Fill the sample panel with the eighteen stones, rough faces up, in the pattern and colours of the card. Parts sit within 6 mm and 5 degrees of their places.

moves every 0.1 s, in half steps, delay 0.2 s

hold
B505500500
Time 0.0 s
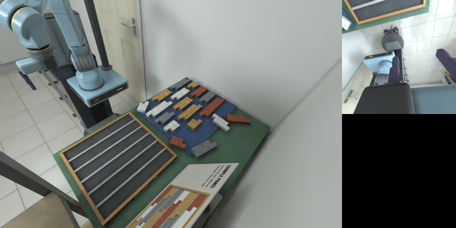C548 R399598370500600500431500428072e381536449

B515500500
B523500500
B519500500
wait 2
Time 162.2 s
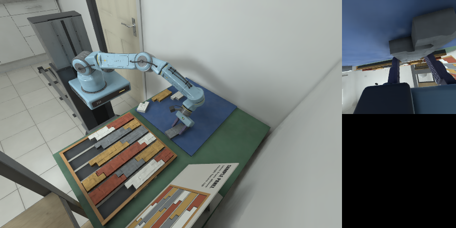C548 R515672377449576461561500421049e474613439

hold
R500492500500500500490
R500478500
R497456494
R491436487500498500500
R476436465
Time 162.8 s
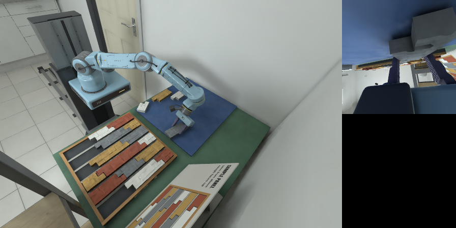C548 R515669377449576461561500421049e473611439

R456456437500498500500
R441478415500496500500
R436490409500496500500e478474464
R436496409500496500500e480484461
R436500409500496500500
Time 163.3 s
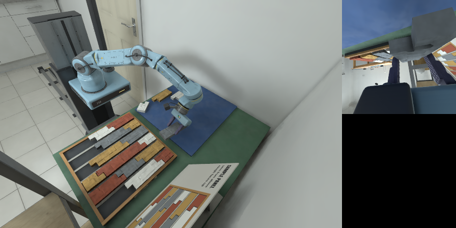C548 R504657362450577460563500422049e468601432

R433500406500494500500
R435500408
R437498411499496499500
R437498411499494499500
R436498409
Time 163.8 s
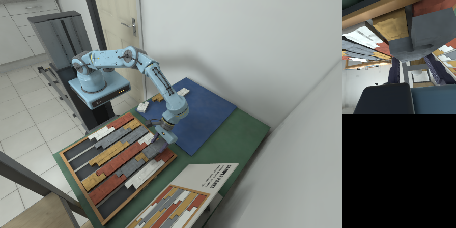C548 R487658337451577458566501425049e461599418

R435498408499496501500
R435500408499494501500
R436500409
R436500409500496500500
R436502409500496500500
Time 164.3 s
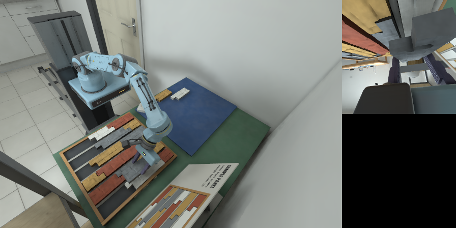C548 R469657312453576456569501428049e450603400

R441508418500496500500
R455522436
R475528461499498499500
R488528481
R497520494
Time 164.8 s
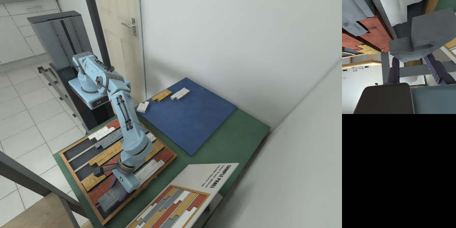C548 R455661291454577455571501430049e438617385

R500510500
hold
R501498501
hold
hold
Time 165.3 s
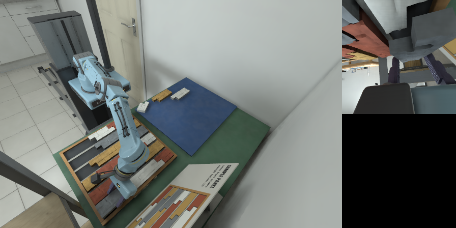C548 R454664289455577454571500430049e438618384

R500506500
R500512500
R500520500
R499524501
R499524501
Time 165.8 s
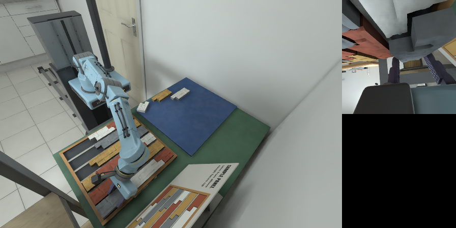C548 R454667289455577454571500430049e438619384

R500518500
R500510500
R500504500
R500502500
hold
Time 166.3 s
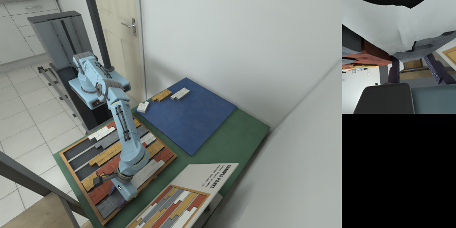C548 R454671290455577454571500430049e439620384

hold
R500502500501500501515
R500502500501500501511
hold
R500502500500500500500
R500494500
R500476500
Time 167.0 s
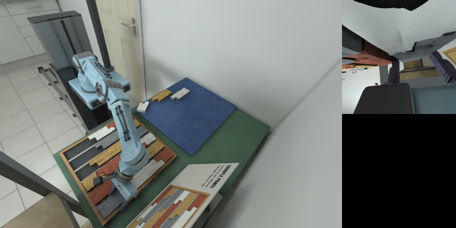C548 R454671290455577454571500430060e439621384

R501456513501508499500
R504442537504524496500
R511450571508542490500
R515472605508556488500
R518492627508566485500
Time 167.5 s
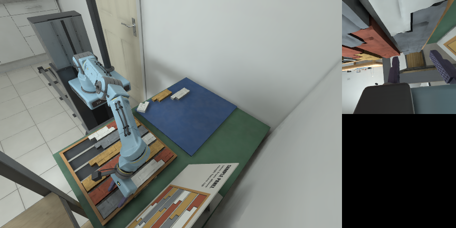C548 R454661295452579462562500422060e440614386

R522500634508574482500e537440561
R522502634505580479500
R525502634502582479500
R524502633500584479500
R524504627497584479500
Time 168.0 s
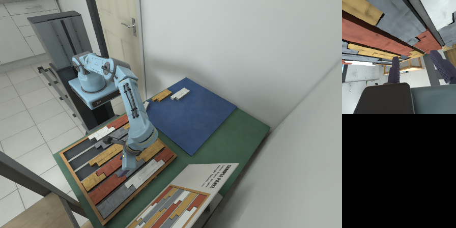C548 R460660329453588499502499400060e449596403

R527502630491586478500e513424586
R528500626488584481500e516432597
R528502626487584482500e515438605
R526502623484584485500e513444615
R524500619482580489500e513454621
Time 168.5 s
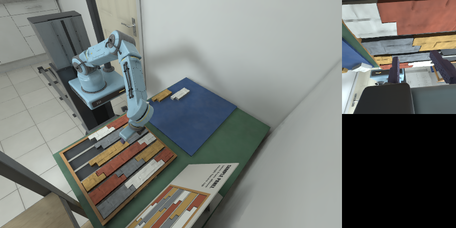C548 R467660363480596519431499428060e452577427

R523500617482576492500e513466629
R523502614482570495500e511478634
R521502611485566498500e508490633
R518504606486560499500e507502629
R515512587487548501500e508516612
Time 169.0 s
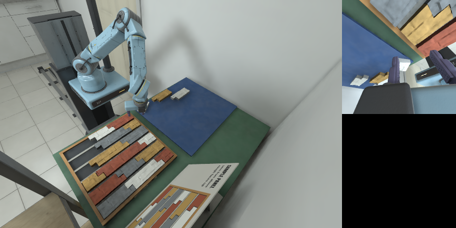C548 R473660394499600509400500491060e455568462

R511522566491534502500
R506528536496518501500
R502524511
R503516503
hold
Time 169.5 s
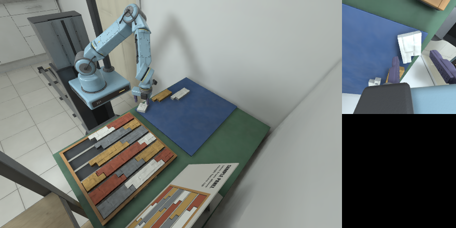C548 R475665412500600500403501525060e457573480

hold
hold
hold
R499512499
R497524497499502501500
R499528499
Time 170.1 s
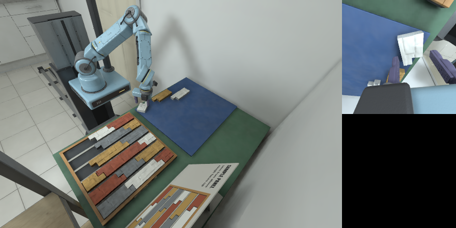C548 R476666412500600500403500524060e458574479

R499524501
R500516500
R500510500
R500506500
hold
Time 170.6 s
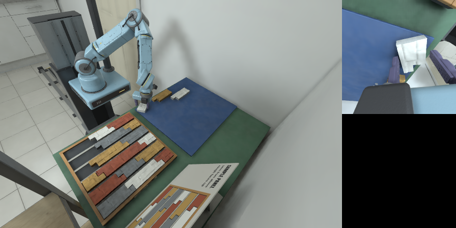C548 R475672412500600499403500525060e460577479

hold
hold
R500500500501500501483
hold
hold
hold
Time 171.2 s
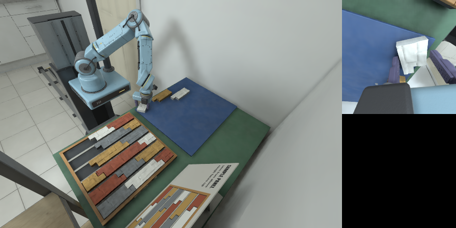C548 R475673412499600500403499525058e461578478

hold
hold
R500492500
R500476500499500499490
R496454493
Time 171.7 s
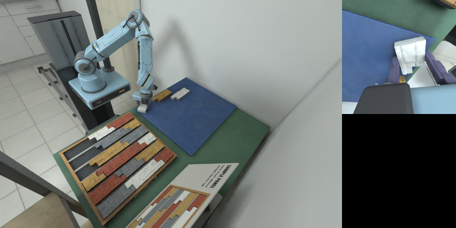C548 R475673412499600500403499525049e460577479

R490436480500504500500e476468495
R477440454503508500500e483472472
R461462422500512500500
R452484400500514500500
R448494393500514500500
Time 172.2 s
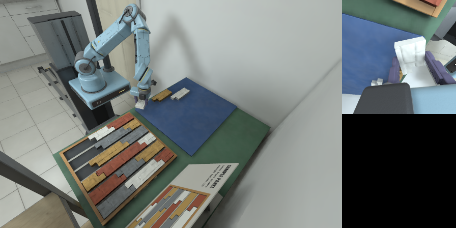C548 R472660405500600500404500529049e456571473

R448498393500514500500
R445500393500516500500e506518405
R447500394500518500500e503524405
R447500391500518500500e496524404
R447500394500516500500e489524405
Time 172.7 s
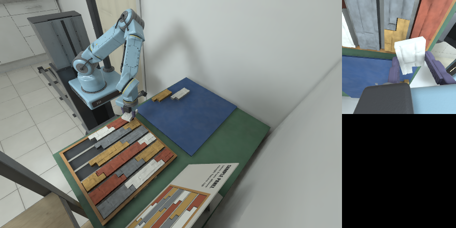C548 R458659376500600500409499542049e457574447

R445500393500516500500e484528403
R447498394499516499500
R447500394499518499500
R447500394500518500500
R448500393500516500500
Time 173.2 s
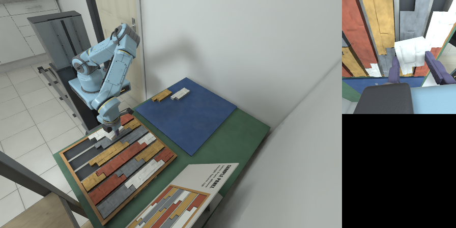C548 R444659347500600501417500556049e452581420

R449500394499514499500e456546407
R447500394497514500500e450550410
R452508406500512500500e447548418
R462518426500508500500e455546433
R478526452499506499500
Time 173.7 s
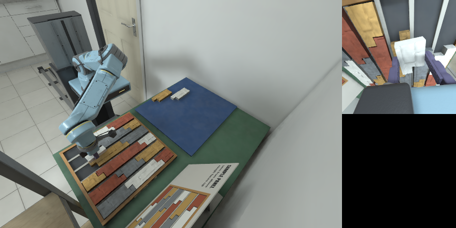C548 R429659318500600501426499567049e439594394

R493528477
R500520494
R500510500
R500504500
hold
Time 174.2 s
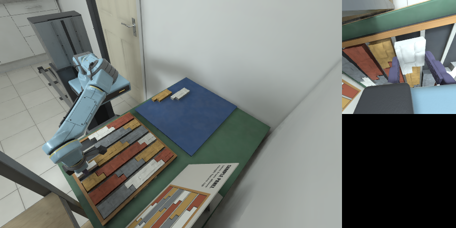C548 R425665309501600501429500570049e435600388

R501500501
hold
hold
R500504500499500501500
R500510500
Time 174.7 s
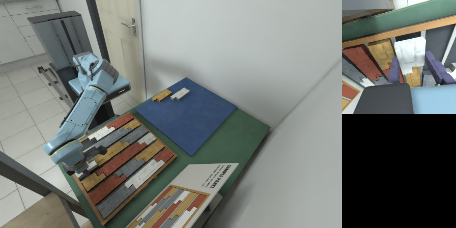C548 R425665309501600501429500570049e435600388

R500518500
R500524500
R500522500
R501518501
R500512500
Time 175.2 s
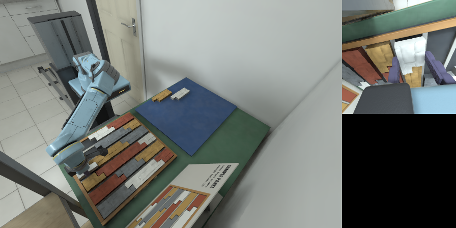C548 R425670309500600500429500570049e436602388

R500506500
hold
R500502500
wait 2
R500502500500498500514
R500502500500498500511
hold
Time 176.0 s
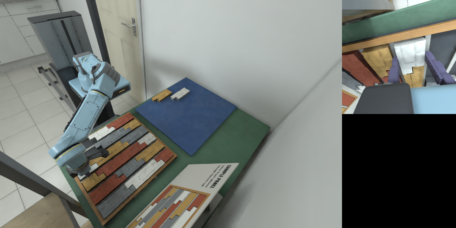C548 R425672309500600500428500570049e436603388

hold
R500490500
R500474500
R508458512500494500500
R521444529500482500500
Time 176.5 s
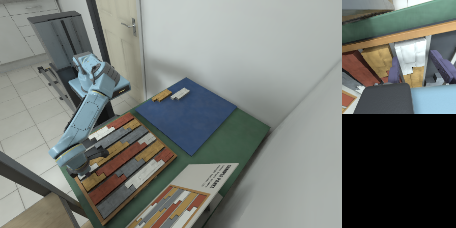C548 R425670309500600500428500569060e436601388

R540452556500468500500e532446555
R554472580500454500500e545444576
R567492596500448500500
R571498601500444500500
R569500599501440501500
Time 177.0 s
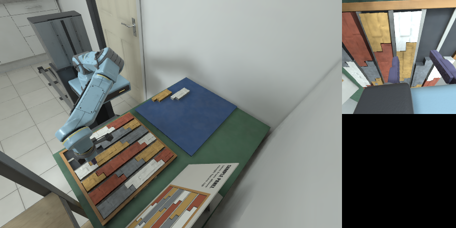C548 R435660323500600500412500547060e444587404

R571502601501436501500e526452585
R569500599500436500500e519456583
R570500604500434500500
R568500601500432500500
R571498601500430500500
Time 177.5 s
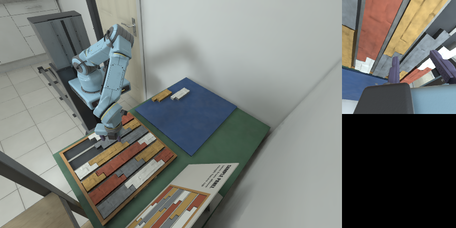C548 R454660351500600499400500490060e450574427

R569498599501430501500e498468566
R569500599501430501500e499474564
R571500601500428500500e495474559
R571500601500428500500e493476555
R571500601500430500500e494482549
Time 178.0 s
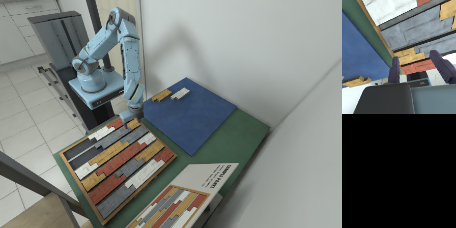C548 R472660378500600500428500431060e448564445

R571500601500430500500e495486545
R568500598500432500500e498492542
R571500601500432500500e500496541
R569500602500432500500e503500538
R569498599501434499500e506502536
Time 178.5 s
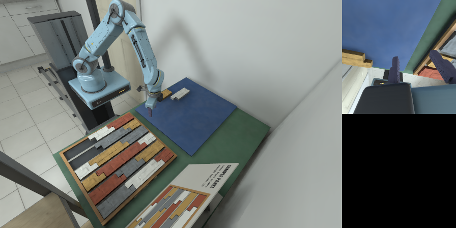C548 R491660406500600499487499401060e447561457

R571500601501438499500
R571502601500440500500
R569500599500442500500
R571500601500446500500
R561508590500454500500
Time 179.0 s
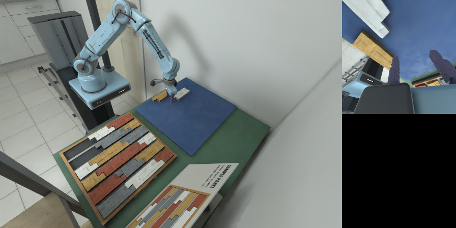C548 R510660434500600500545500411060e450564466

R549518572500464500500e524528527
R533524548501476499500e522526521
R517526525501488499500
R504522507
R500512500
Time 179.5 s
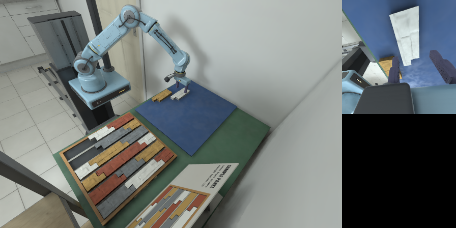C548 R523664453500600500573500432060e456570472

hold
hold
hold
R500512500
R500526500499502501500
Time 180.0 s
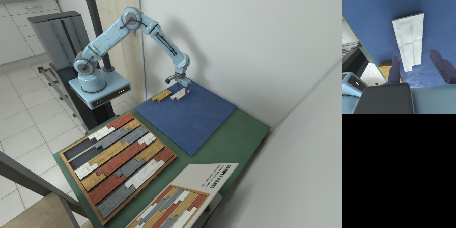C548 R523666453501600500574500432060e457571472

R500530500
R500524500
R499518499
R500512500
R500506500
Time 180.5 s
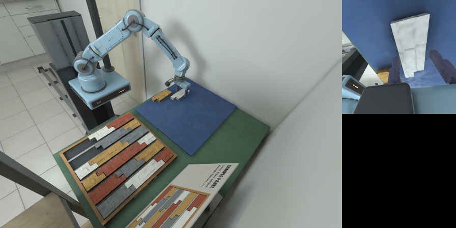C548 R523673453500600500573500432060e459574472

hold
hold
hold
R501500499500500500483
hold
R500500500
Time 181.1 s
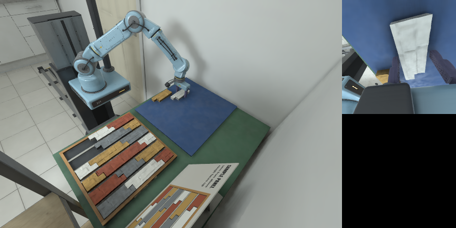C548 R523673453500600500573500432060e459575472

hold
hold
hold
R500490500
R500474500500500500490
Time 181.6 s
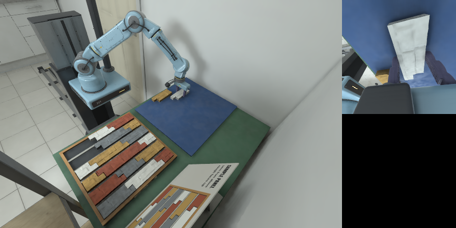C548 R523673453500600500573500432049e459575472

R495454494500506500500
R485436484500520500500
R469436460500534500500
R446456435500544500500e467462487
R430482415501552501500e471468480
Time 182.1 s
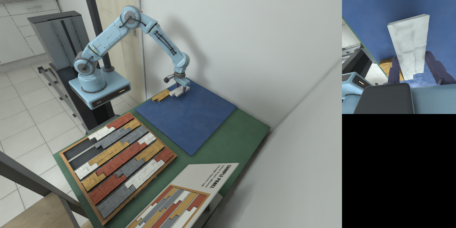C548 R520661449500600500563500422049e453567471

R426494410501556501500e476474476
R426498408500560500500
R426500410500560500500
R425500409500564500500
R425500409500566500500
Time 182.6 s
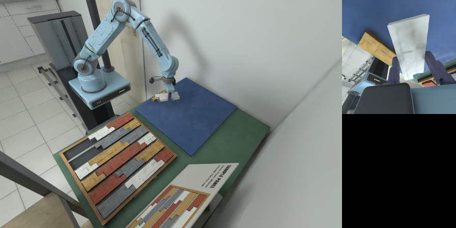C548 R500659425500600500514500401049e447560464

R425498409499568501500e495496474
R425500409499570501500e500502473
R426500410500570500500e503506468
R425500409500570500500
R425498409500572500500
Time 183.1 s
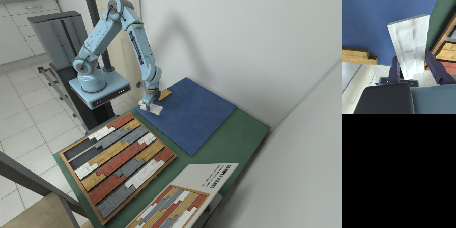C548 R480659400500600501451501413049e445559456

R425500409500572500500
R423500407499572501500
R423500407499572501500e512526448
R426500410500568500500e512530445
R426500408500568500500
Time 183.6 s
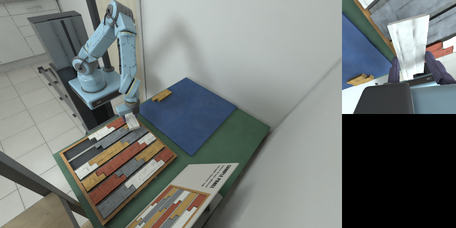C548 R460659375500600500407500463049e447563443

R425500409500566500500
R426498410500564500500
R425498409500562500500e496542425
R425500409499560501500e494546422
R425502409499558501500e485546419
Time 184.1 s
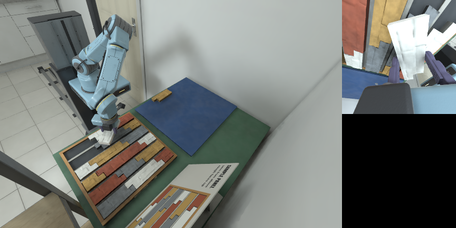C548 R440658350500600500403500524049e447573423

R425500409500556500500e477546415
R432508416499548499500e474548421
R446520435499536499500
R466528460500524500500
R484528482499512501500
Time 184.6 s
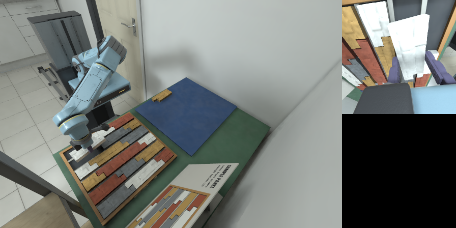C548 R421661328501600500425501566049e442586403

R496522496
R500510500500500500500
hold
hold
hold
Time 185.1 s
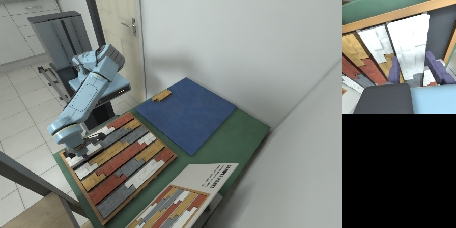C548 R419665325500600500429500570049e441589399

R503504503
R503510503501502501500
R503518503
R500524500
R500522500
R500518500
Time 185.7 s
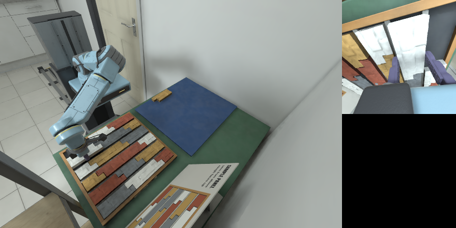C548 R420668325500600500429500571049e442591399

R500512500
R500508500
hold
hold
R500502500500500500514
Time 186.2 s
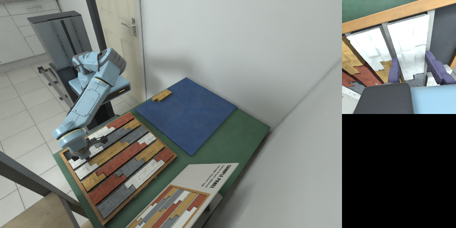C548 R419672325500600500429500571049e443593398

R500502500500500500511
hold
hold
R500490500
R500474500
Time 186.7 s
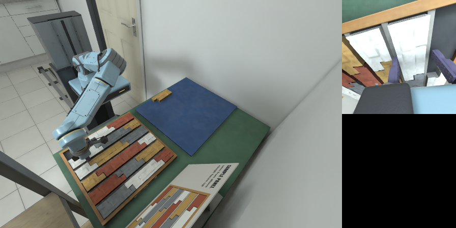C548 R419672325500600500429500571063e443593398

R507458510500490500500
R519446529500476500500e503454536
R533452554500462500500e512444557
R549472580500446500500e517438574
R558490596500436500500e518440584
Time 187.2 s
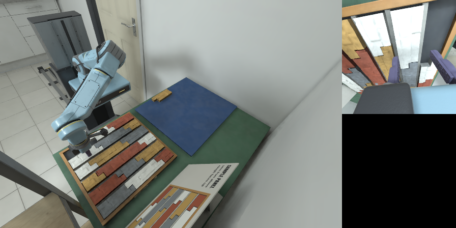C548 R423661332500600500418500558060e443583406

R562496600500430500500e512442584
R563500602501426501500e504444581
R562500600501424501500e495448578
R561500599500422500500e490452575
R561500599501420499500e486454570
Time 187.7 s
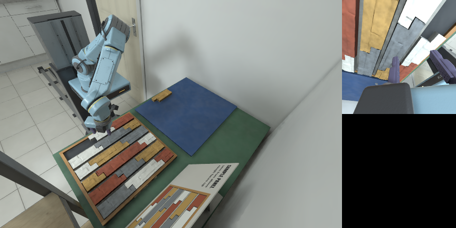C548 R440660359500600500400500494060e445567429

R562500600501418501500
R559500597500420500500
R561500599500418500500
R559498597500418500500
R562500598500418500500
